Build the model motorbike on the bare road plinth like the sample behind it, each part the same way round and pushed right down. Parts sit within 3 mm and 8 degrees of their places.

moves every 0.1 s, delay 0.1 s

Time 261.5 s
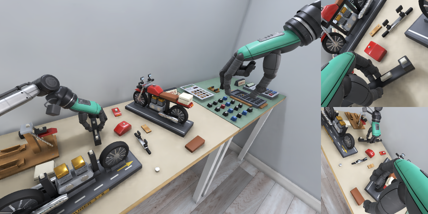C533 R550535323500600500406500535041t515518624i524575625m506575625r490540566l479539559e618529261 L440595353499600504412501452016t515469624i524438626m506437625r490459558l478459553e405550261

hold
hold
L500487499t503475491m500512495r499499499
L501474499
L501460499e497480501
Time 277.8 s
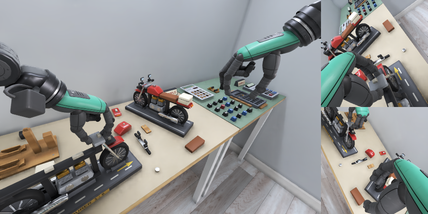C533 R550535323500600500406500535041t515518624i524575625m506575625r490540566l479539559e618529261 L463566311499600500426499433021t514471624i524436625m507435625r490457556l478458551e384529239

L500505500t504466486i498518494m499517493
L500506500
L499506500
L499507499
L499507500
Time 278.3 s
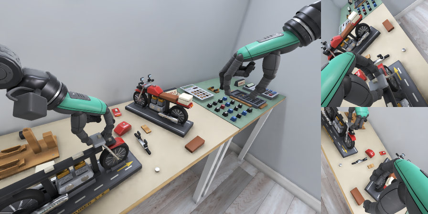C533 R550535323500600500406500535041t515518624i524575625m506575625r490540566l479539559e617529261 L463568311499600500426500433020t514471624i525436625m507435625r490457556l478458551e383529239

L499507500
L499507500
L499508500
L499509500
Lt506466485m498517492
L499509500
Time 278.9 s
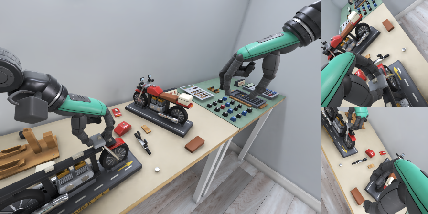C533 R550535323500600500406500535041t515518624i524575625m506575625r490540566l479539559e617530261 L463568312500600501426500433020t514471624i525436625m507435625r490457556l478458551e383530239

hold
L499509500
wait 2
Rt500499500i500502500m500499500
Rt500493502i499509502m499491497
Rt499482501i495520501m499476479
Rt500475500i493525499m500470459
Rt500477497i494521496m501480459
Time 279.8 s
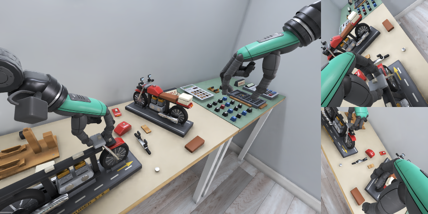C533 R550535323500600500406500535052t515506626i521590627m505556612r490540566l479539559e617529261 L463568312500600501426500433020t514471624i525436625m505436624r490457556l478458551e383530239

Ri496511497m501493476
Rm501498491
Rm500500495
Rm500501496
hold
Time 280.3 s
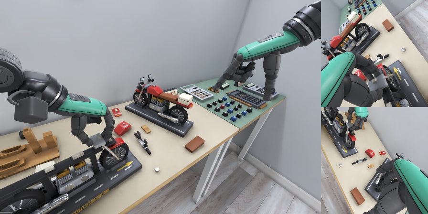C533 R550535323500600500406500535072t515488623i515606624m506543575r490540566l479539559e617529261 L463568312500600501426500433020t514471624i525436625m505436624r490457556l478458551e383530239

hold
L499507500t507466486i496518493
L498504500500499500500t506469488i497516494m500515494
L498503500t503485496i499508498m500507498
Lt499500500i501500500m499500500
Lt499501500i501499500m500499500
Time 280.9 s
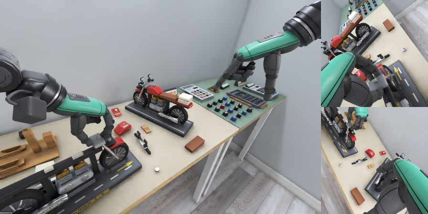C533 R550535323500600500406500535072t515488623i515606624m506544575r490540566l479539559e617529261 L462568311500600501426501432021t515472624i524436625m506435625r490457556l478458551e383530238

Lt499501500i500499500m500499500
Lt500502500i500498500m500498500
L500501499t500503500i500497500m500497500
Lt501505500i500494500m500494500r500502503l501502504
Li499495500r500501503l500501503
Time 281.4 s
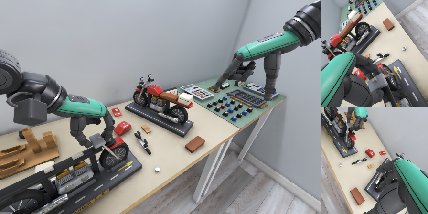C533 R550535323500600500406500535072t515488623i515606624m506544575r490540566l479539559e618529261 L462569311500600501426500432031t514476624i525431626m505430625r490457557l478459552e383530238

Lt501502500i499497500m501498500r500502506l501502506
Rt500505501i500499500 Lr500501504l500501503
R496504501500503500500t500512502i499494502 L500492500l500500503
R490509502500507500500t500517501i500489501 L499482499r500500502l500500502
R484514503500512500500t500514500i500485501 L487480495r500500502
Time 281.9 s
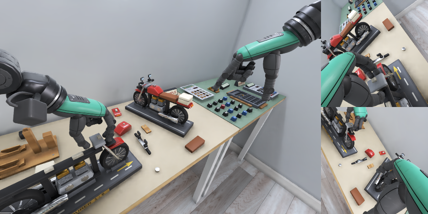C533 R549536323500600500408500538062t515496624i515602625m506544575r490540566l479539559e618530261 L462567311500600501427500432035t515478624i524428626m506428625r490459562l478460557e383529238

R480518505500517501500t500511500i500488500 L471485488500499500500r500500502l501500502
R477520505501522501500t500512500i500489500 L457491482500498500500r500500502
R476521505501524501500t500515500i500488500 L450496479499498500500l501500501
R476521505501526501500t500514500i500488500 L448498479499498500500
R477521506501527501500t500510500i500488500 L449496479499497500500r500501501
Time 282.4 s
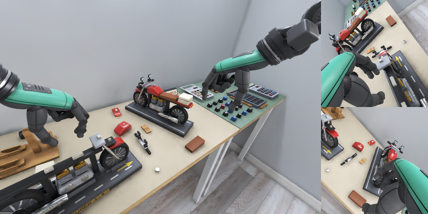C533 R536548327499600501432499573026t515520624i515578625m506544575r490540566l479539559e617531263 L440561302500600501429500430035t515478624i524428626m506428625r490459565l479461559e375532219

R477520506501527501500t500508500i500488500 L450489479499497500500
R478520505501527500500t500499500i500497500 L452480480500497500500
R478519505501528500500t501508498i501490498m500500498r500500498l500500499e484491523 L456471483500497500500
R478519505502529501500t500501500i500496500m500500499r499500500l501500500e479489526 L460465484499498500500
R478519505502529501500t500503500i500496500r500500501 L466464486499498500500
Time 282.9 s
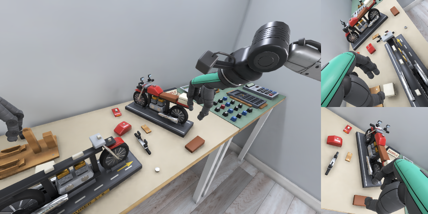C533 R525558330500600503472497596012t515528624i516566625m506544574r490540565l478539559e609527273 L417551293500600501432501426035t515478624i524428626m506428625r490460566l479461559e373533203

R479520505501528500500t500503500i500497500r500500501 L472466489499498500500e501494497
R479519505501528500500t500499500i499500500m500500501 L478471492e501493500
R478518505501528500500t500502499i500497499 L484478493e502495500
R478520505501528500500t500499500i500501500 L491488496e501498501
R478519506502528500500t500500501 L496495499500499500500e501499501
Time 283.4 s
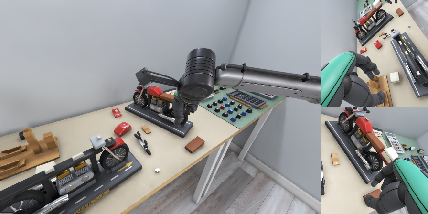C533 R512569333502600506529494596009t515529623i516563625m506543574r490540566l479539559e589524290 L404536288500600500434500425035t515478624i524428626m506428625r490460566l479461559e373531202

R477520506501528499500 Le500499500
R476520505501527499500e449495517
R476521505501526500500i499500500e449490511
R476521505501525500500e449491507
R477519506501523500500e451495504
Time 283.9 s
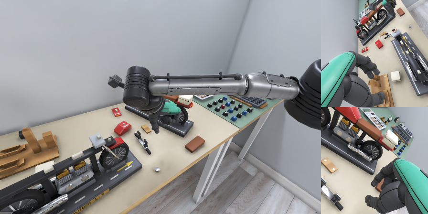C533 R500580336506600506571492570010t515529625i515565625m506544574r490540566l479539559e561521298 L404535287500600500435500424035t515478624i524428626m506428625r490460566l479461559e373531201

R479518506501519500500e455501502
R482515505500515500500e464501499
R486512503500511500500e472502498
R491507501501506500500
hold
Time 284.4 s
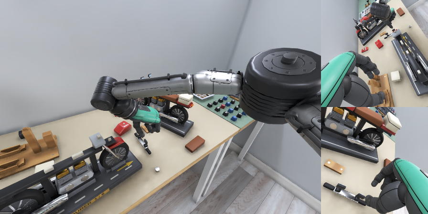C533 R491587338508600505587490549010t515529625i515565625m506544574r490540566l479539559e544522298 L404535287500600500435500424035t515478624i524428626m506428625r490460566l479461559e373530201

R500501500500500500500
hold
hold
R501507499
R502517499
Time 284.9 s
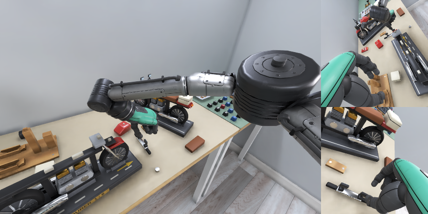C533 R491588338508600505587490549010t515529625i515565625m506544574r490540566l479539559e543523298 L404535287500600500435500424035t515478624i524428626m506428625r490460566l479461559e373530201

R502522499
R501520500
R500513499
hold
hold
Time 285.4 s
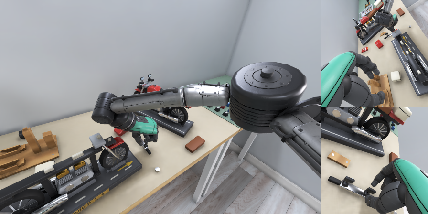C533 R492597338508600505587490549010t515529625i515565625m506544574r490540566l479539559e543527299 L404535287500600500435500424035t515478624i524428626m506428625r490460566l479461559e373531201

Rt500502499
Rt500506500i501496501
hold
Ri501495500
Rt500501499
Rt500506498i500492498m500500499r500500499
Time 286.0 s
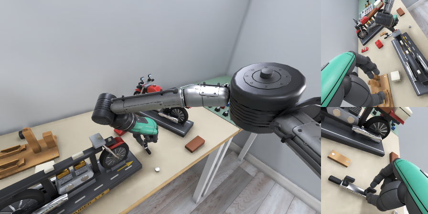C533 R492597338508600505586490549002t515534625i516560626m506544574r490540566l479539559e543527299 L404535287500600500435500424035t515478624i524428626m506428625r490460566l479461559e373531201

Rt500503500i500497500m499500500r500501500
Rt500504499i500496499m500500499r500500499
Rt500507498i501493497m500500497r500500497l500500498
R500500500t501511496i502488495
Rt501511496m500500497r500500497l500500497
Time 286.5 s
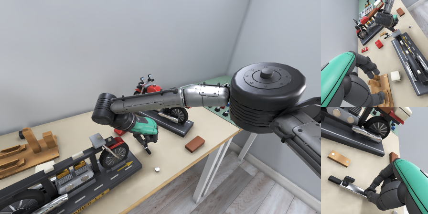C533 R492597338508600505587490549000t515538624i516555624m506544572r490540564l479539558e543527299 L404535287500600500435500424035t515478624i524428626m506428625r490460566l479461559e373531201

Rt501512496m500500497r500500497
Rm500500497r500500497l501501498
Rm500500497r500500497l501501498
Rm500500497r500500497l500501498
R500495500
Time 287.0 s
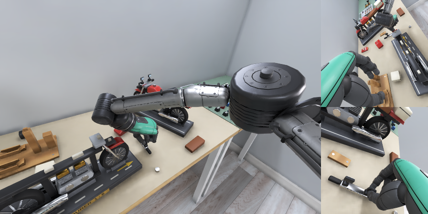C533 R492597338508600505587490549000t515539623i516555624m506544567r490540559l479540554e543527299 L404535287500600500435500424035t515478624i524428626m506428625r490460566l479461559e373531201

R500489500m500500497r500501498l500500498
R500484500
R500481500m500500497r500501498l500501498e501488498
R500485500
hold
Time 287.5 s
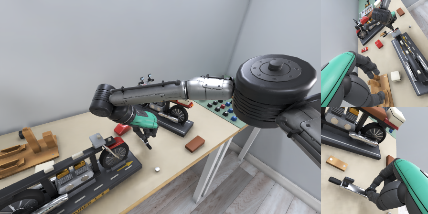C533 R491590338508600505586490549000t515539623i516555624m506544563r491541557l478541552e544523298 L404535287500600500435500424035t515478624i524428626m506428625r490460566l479461559e373530201

Rt502511496m500501499r499502499
hold
hold
hold
R501487499
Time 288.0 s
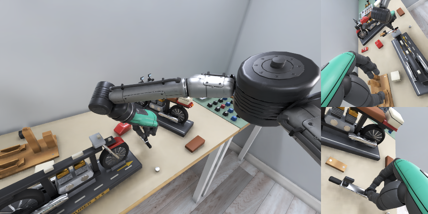C533 R492589338508600505586490549000t515539623i516555624m506545562r490543556l478542551e544523298 L404535287500600500435500424035t515478624i524428626m506428625r490460566l479461559e373530201

R500474499
R500459500e503480495
R500449500499499500500e502468490
R500449499500491501500e507462487
R498457498500482501500e514463485
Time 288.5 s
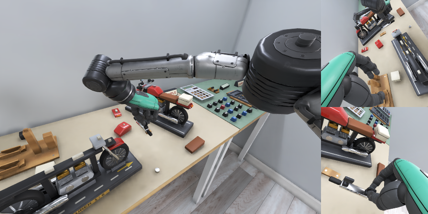C533 R491569338507600506584491554000t515539623i516555624m506545562r490543556l478542551e546510294 L404536288500600500435501424035t515478624i524428626m506428625r490460566l479461559e373531201

R497470497500473500500e521473488
R495474497500467500500e529481491
R494481494500464501500e533490494
R493484493500463501500e535499497
R491486493500463501500
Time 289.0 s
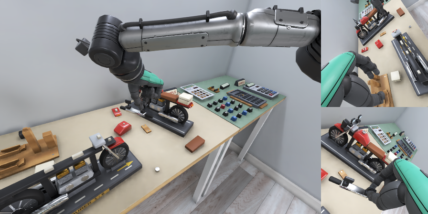C533 R488555336502600508538492592000t515539623i516555624m506545562r490543556l478542551e561501290 L404535287500600500435501424035t515478624i524428626m506428625r490460566l479461559e373530201

R490489493500463501500
R489492492499463501500
R489493492499463501500e528510498
R488495491499463501500e523510498
R487496491499463501500e520513500
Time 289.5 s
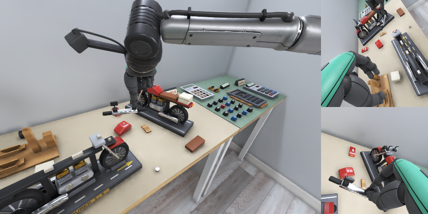C533 R482551331497600506470493595000t515539623i516555624m506545562r490543556l478542551e576505288 L404535287500600500435501424035t515478624i524428626m506428625r490460566l479461559e373530201

R487498491499463501500e516516502
R487498492499462501500e510517504
R487501492499462500500e506519506
R487500492499463501500
R487500491499463501500
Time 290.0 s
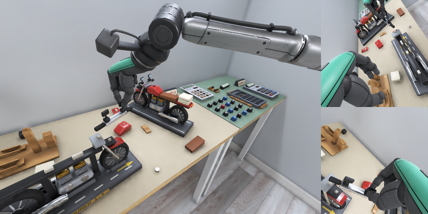C533 R474551326494600500412495548000t515539623i516555624m506545562r490543556l478542551e580515291 L404535288500600500435500424035t515478624i524428626m506428625r490460566l479461559e373531201

R486501491499463500500
R485501491499463500500
R485501490499462500500e472515512
R484501489500462500500e468513510
R484500489500464500500e462511509
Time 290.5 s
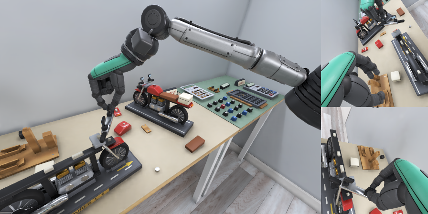C533 R467551321496600495401495486000t515539623i516555624m506545562r490543556l478542551e567523297 L404535287500600500435500424035t515478624i524428626m506428625r490460566l479461559e373530201

R484501489500467500500e460507506
R485503489500471500500e460505504
R487504491500478500500e469504501
R491506493500486500500
R495504496500493500500
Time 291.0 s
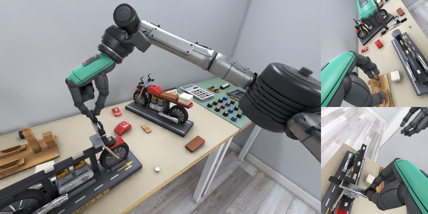C533 R459553315499600493419495442000t515539623i516555624m506545562r490543556l478542551e550527299 L404535287500600500435500424035t515478624i524428626m506428625r490460566l479461559e373530201

hold
hold
hold
hold
R500502501501500499500
R500504502
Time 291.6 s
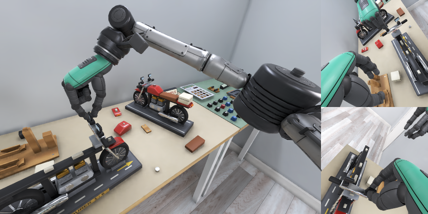C533 R459553315499600493419496441000t515539623i516555624m506545562r490543556l478542551e548527299 L404535287500600500435500424035t515478624i524428626m506428625r490460566l479461559e373530201

R500504501501499499500
R500504501
R500504501
R500504500
R501504500
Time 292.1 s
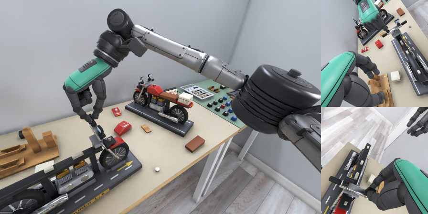C533 R459555316500600494420497440000t515539623i516555624m506545562r490543556l478542551e548528299 L404535287500600500435500424035t515478624i524428626m506428625r490460566l479461559e373530201

R501504500
hold
R500501499
hold
hold
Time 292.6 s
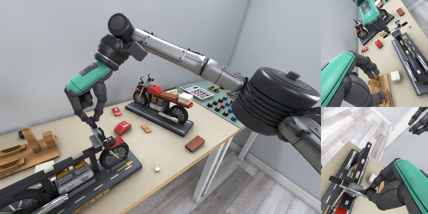C533 R459557316500600494420497440000t515539623i516555624m506545562r490543556l478542551e548529299 L404535287500600500435500424035t515478624i524428626m506428625r490460566l479461559e373530201

hold
Rt503517493i503485494
Rt502514495i502488496
R501500500t500504499i500496499
Rt500499500i499500499
R500500500t500498500i500501499
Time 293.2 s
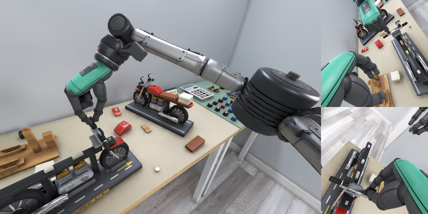C533 R459557316500600494420497440000t515539623i516556625m506545562r490543556l478542551e548529300 L404535287500600500435500424035t515478624i524428626m506428625r490460566l479461559e373530201

Rt500498500i500502500
R500499500501500500500i500501500
R500498500
R500490500
R501482499t500500501i500501501m500498512r500497510l501497508
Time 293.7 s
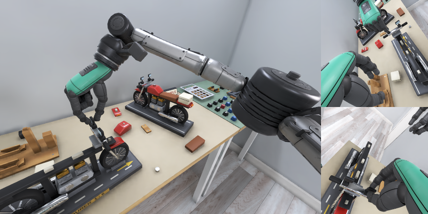C533 R459556316500600495420497440000t515537623i516557624m506545562r490543556l478542551e548528299 L404535287500600500435500424035t515478624i524428626m506428625r490460566l479461559e373530201

R505486495501498499500t500502501i500499501
R508495491503495499500t500503501i500498501
R510499489504494500500t500505500i500495500e512496500
R510499489504495500500t500505500i500495500
R507500493502497500500t500502500
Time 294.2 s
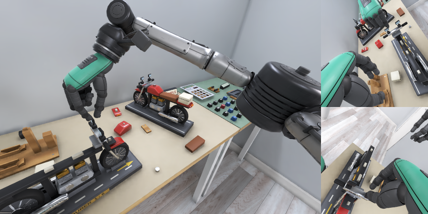C533 R462552313501600500424501435000t515540625i516555626m506543574r490540566l479539559e552525299 L404535287500600500435500424035t515478624i524428626m506428625r490460566l479461559e373530201

Rt500507498i501493498m500500499r500501500l500501500
R500500500t501515494i502485494m500500497r500501498l500501498
Rt502516494i503485494r500500497l501500497
R500500500t501506498i501495498m500500497r500500497l501501497
R500505499t501504499i501497499m500500497r500500497l501501497
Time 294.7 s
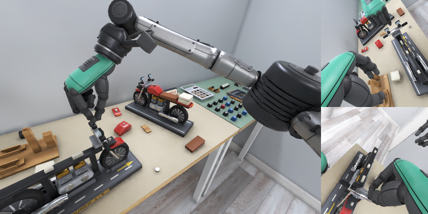C533 R464552312501600501425501434000t515543624i517552626m506543572r490540563l479539557e553526299 L404535287500600500435500424035t515478624i524428626m506428625r490460566l479461559e373531201

R501511499t500504499m500500497r500500497l500500498
R501514500m500500497r500501498l500500498
R501514500499499500500t500504498m500501498l500500499
R500513499
R500511499
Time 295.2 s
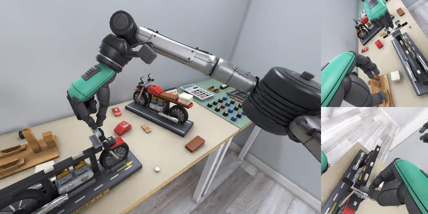C533 R464558312501600500426501433000t515542624i517553626m506544567r490541560l479540554e554529300 L404535287500600500435500424035t515478624i524428626m506428625r490460566l479461559e373531201

R500506500t501503499i501496499m500500501l500500501
hold
hold
hold
R500501499
R501504499500501500500
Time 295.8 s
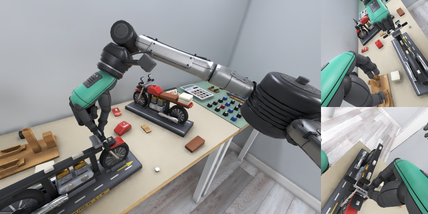C533 R464561311501600500426501433000t515542624i518553626m506544568r490541560l478540555e554530300 L404535287500600500435500424035t515478624i524428626m506428625r490460566l479461559e373531201

R501506500i500497499
R501507501
R501509501t501508497i501492496r500500501
R501509501t501509497i501490496
R502510502t501506498i501492497
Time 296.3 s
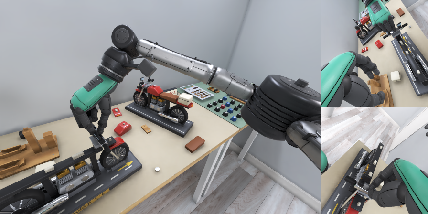C533 R463562312500600500425500434000t515543623i517554626m506544568r490541561l478540555e554532300 L404535288500600500435501424035t515478624i524428626m506428625r490460566l479461559e373531202

R502512502
R501513502m500500501
hold
hold
R502514502
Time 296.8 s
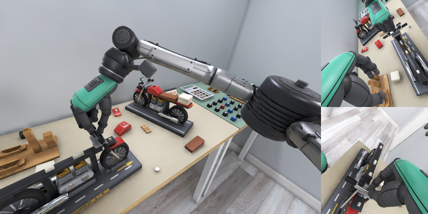C533 R464563312500600500425500434000t515543623i517554626m506544569r490541561l478540555e555532301 L404535288500600500435501424035t515478624i524428626m506428625r490460566l479461559e373531202

hold
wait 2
R501515502
R501516502
R502518502
hold
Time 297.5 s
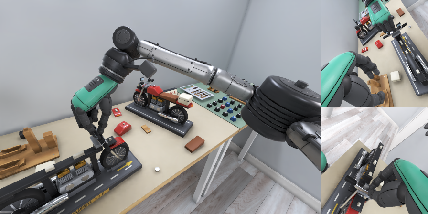C533 R463563312499600500425499434000t515543624i517554626m506544569r490541561l478540555e555532301 L404535288500600501435501424035t515478624i524428626m506428625r490460566l479461559e373531202

Rt501509498i501490497
R501519502t501510497i501489496
hold
Rt502509498i502491497m500500499r500500499
Rt502511497i502490497
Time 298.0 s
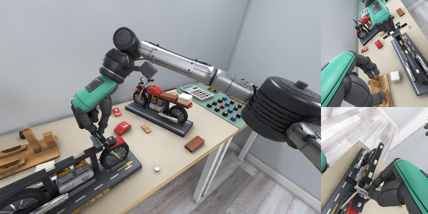C533 R464563312499600500425499434000t514541625i517553626m506544569r490541561l478540555e555533301 L404535288500600500435501424035t515478624i524428626m506428625r490460566l479461559e373531202

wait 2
Rt502513495i502488495m500500499l501500499
R501516502t502514495i502486495r500500499
R501513502500500499500t502515494i502485494m500500499r500501499l500501499
R501506502t502516494i502484493m500500499r500501499l500501499
R501496502500500500500t502517493i502483492m500500498r500501499l500501499 L500497502t500503500i500497499m500497500
